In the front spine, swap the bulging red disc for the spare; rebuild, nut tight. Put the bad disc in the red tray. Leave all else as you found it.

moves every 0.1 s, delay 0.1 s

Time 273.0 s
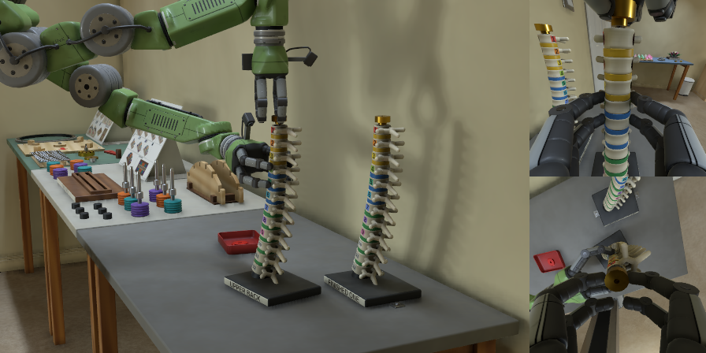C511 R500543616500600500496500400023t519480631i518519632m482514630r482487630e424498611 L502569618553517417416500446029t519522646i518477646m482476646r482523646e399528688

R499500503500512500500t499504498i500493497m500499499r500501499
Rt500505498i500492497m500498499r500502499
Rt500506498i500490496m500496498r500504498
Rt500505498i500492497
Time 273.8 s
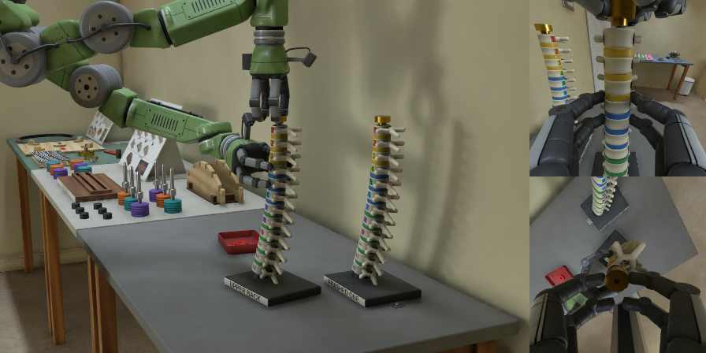C511 R500544616500600500484500401025t518479631i518520632m482514629r482488629e424497611 L502569618553517417416500446029t519522646i518477646m482476646r482523646e399529688

R500499493500446500500t500497500i500502500m500504501r500496501
R501499493500444500500t500495500i500505500m500508501r500492501
R503499493500444500500t500495500i500506499m500509501r500490501
R504499494500443500500t500498500i500504499
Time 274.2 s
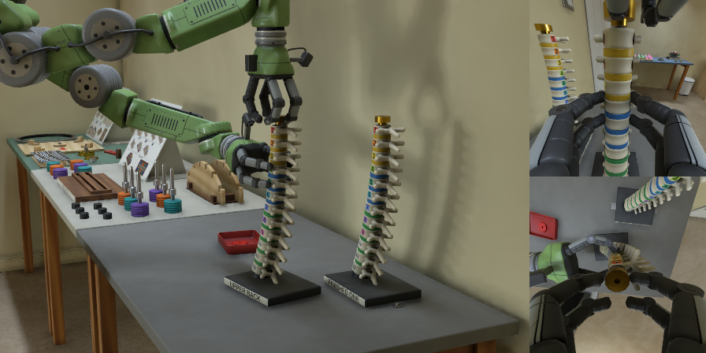C511 R500544613500600500560500420034t518474631i518524632m482520630r482481630e425500610 L502569618553517417416500446029t519522646i518477646m482476646r482523646e399529688

R506498496500443499500i500501499r500495500e509503498
R506499497500444499500t500501500m500502500e508500499
R506498499500444500500t500501500e510500500
R507499501500444500500e510498501
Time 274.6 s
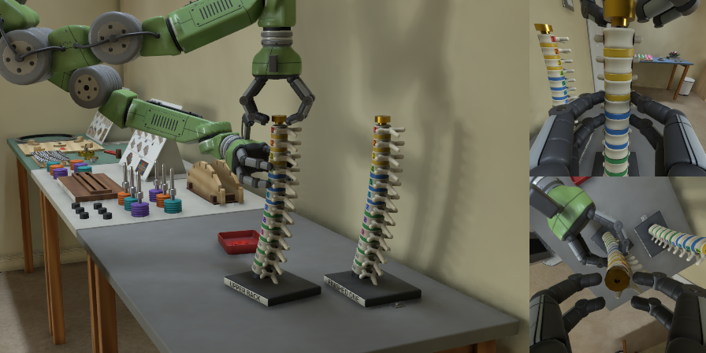C511 R503544611500600500600500492037t518473631i518526631m482525631r482475630e428501609 L502569618553517417416500446029t519522646i518477646m482476646r482523646e399529688

R507499503500444499500
R506498505500444499500
R504499506500444500500e508500503
R503499507500443500500e507498504
